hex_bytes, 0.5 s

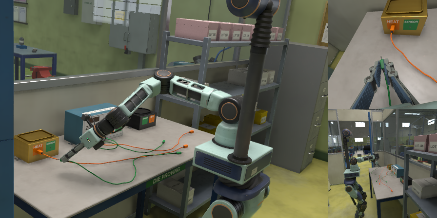R -327 615 1352, -69 71 14, 20 1 98, 11. Base. Camera 1515, 3 27 96, 99 -11 0

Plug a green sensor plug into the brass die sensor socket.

9DBC17A525047F8AEAFFF800800800
